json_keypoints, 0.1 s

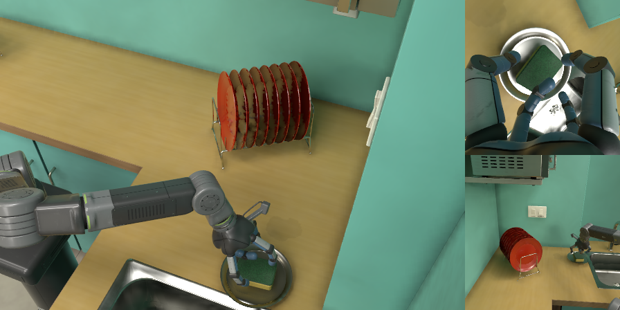R 72 -635 71, 3 -43 -90, -100 -7 0, 98, tips 0 -57 147, 51 0 146, 0 57 147, 14 0 122. Camera -523 -823 1178, 61 24 -76, 37 -93 0
{"arm": {"points": [68.4, -583.5, 179.3, 130.7, -631.1, 71.1, 13.4, -639.5, 71.2], "thumb": [0.0, -56.6, 146.6], "index": [51.0, -0.2, 146.5], "middle": [0.1, 56.9, 146.6], "ring": [14.3, 0.0, 122.4]}}

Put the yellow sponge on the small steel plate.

{"arm": {"points": [67.0, -560.4, 233.5, 129.2, -607.8, 125.2, 12.0, -616.2, 125.3], "thumb": [0.0, -56.7, 146.5], "index": [50.7, -0.2, 146.5], "middle": [0.1, 57.2, 146.4], "ring": [14.2, 0.1, 121.9]}}
